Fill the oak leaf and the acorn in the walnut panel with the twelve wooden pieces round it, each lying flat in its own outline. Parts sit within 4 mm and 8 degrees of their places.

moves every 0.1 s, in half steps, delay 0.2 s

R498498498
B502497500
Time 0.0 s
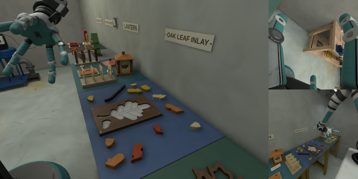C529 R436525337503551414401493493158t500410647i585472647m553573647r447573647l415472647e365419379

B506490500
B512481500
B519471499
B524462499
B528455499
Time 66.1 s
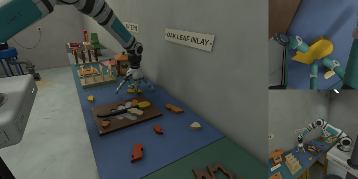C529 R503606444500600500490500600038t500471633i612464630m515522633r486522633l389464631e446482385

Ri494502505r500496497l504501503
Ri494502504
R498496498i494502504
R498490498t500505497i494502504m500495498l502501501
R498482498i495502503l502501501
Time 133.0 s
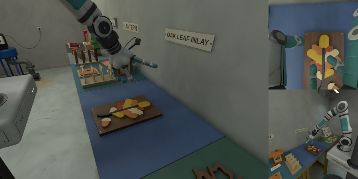C529 R500565406543585531463548420067t500459643i612464630m524534644r476533644l390465632e411443343

hold
hold
hold
hold
hold
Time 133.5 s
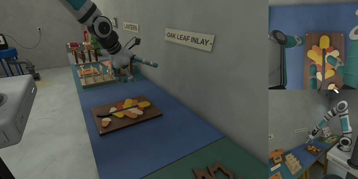C529 R500565406544584531464549421067t500459643i613463629m524534644r476533644l390465632e411443343

hold
hold
hold
hold
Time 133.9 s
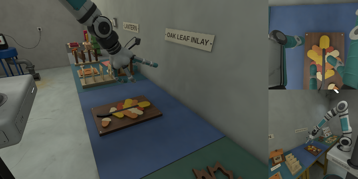C529 R500565406544584531464549421067t500459643i613463629m524534644r476533644l390465632e411443343

hold
hold
hold
hold
hold
R500498498
hold
hold
hold
hold
hold
hold
hold
hold
hold
hold
hold
hold
hold
hold
hold
hold
hold
hold
hold
hold
hold
hold
hold
hold
hold
hold
hold
hold
hold
hold
hold
hold
hold
hold
hold
hold
hold
hold
hold
hold
hold
Rl496498496
hold
hold
Rl498499498
hold
Rl499500499
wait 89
done
